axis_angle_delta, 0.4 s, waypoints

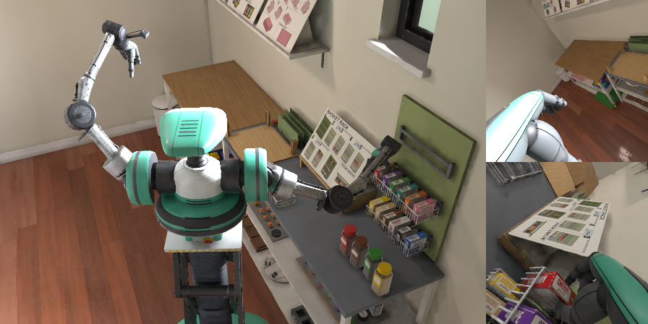R 303 -757 334, 8 -41 -91, 91 40 -10, 16, tips 14 25 124, 15 68 126, 7 45 63, -10 42 56, -22 42 51. L 393 267 793, 0 0 -100, -100 0 0, 96, tips 15 12 123, 21 -106 124, 4 -106 125, -13 -107 122, -28 -104 102. Base. Camera -1250 -210 1543, 80 3 -60, 1 -100 -4

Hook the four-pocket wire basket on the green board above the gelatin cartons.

right position: 0.0 0.0 0.0; gripper: 2.5; thumb: 0.1 -0.7 0.0; index: 0.0 0.7 0.0; middle: 0.0 -0.2 0.9; ring: 0.0 -0.2 0.6; little: 0.0 -0.2 0.4
left position: 0.0 0.0 0.0
base: 0.0 0.0 0.0
